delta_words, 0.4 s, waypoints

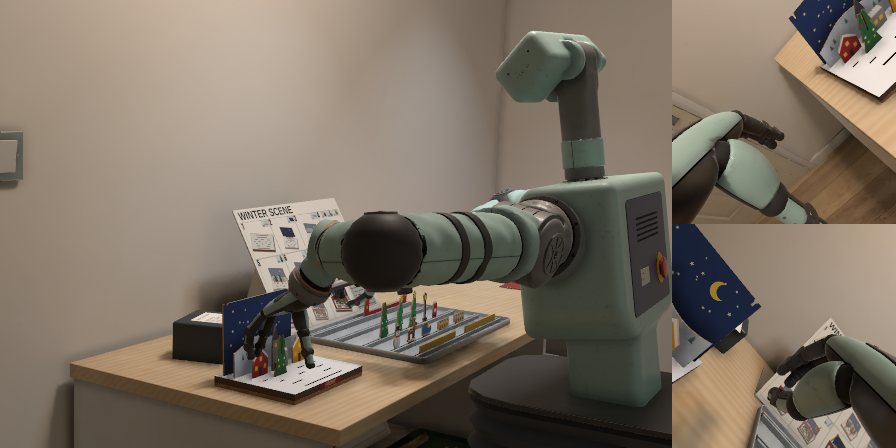R 45 391 1828, -40 87 29, -77 -49 41, 17, tips 14 40 102, 18 72 107, 4 66 105. L -67 384 1392, 0 100 0, 86 -1 -51, 81, tips 13 10 103, 18 -89 104, 3 -90 105. Base. Camera 508, 0 13 99, 100 -4 0

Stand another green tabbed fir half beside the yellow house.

R right 84 down 10 away 136 tipnear 5 cw 3 tipright 2 open 1t500500500i500500500m500500501 L right 1 tipaway 0
